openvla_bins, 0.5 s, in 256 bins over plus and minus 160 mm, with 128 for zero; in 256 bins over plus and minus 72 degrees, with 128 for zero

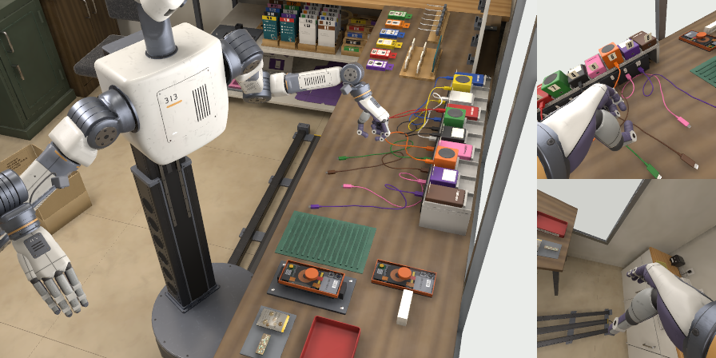R -400 212 1105, 7 75 66, 67 46 -59, 96, tips 15 -12 123, 21 106 124, 4 106 125, -13 107 122, -28 104 102. L 332 -126 1806, -10 90 43, -89 -28 37, 11, tips 17 -28 106, 17 -66 108, 7 -44 74, -9 -40 66, -21 -39 59. Base. Camera 1237, -6 -75 -66

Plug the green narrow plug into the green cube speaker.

128 128 128 128 128 128 255 128 128 128 128 128 128 128 128 128 128 128 128 128 128 128 94 137 174 130 181 176 31 128 128 128 128 128 128 128 128 128 128 128 128 128 128 128 128 128 128
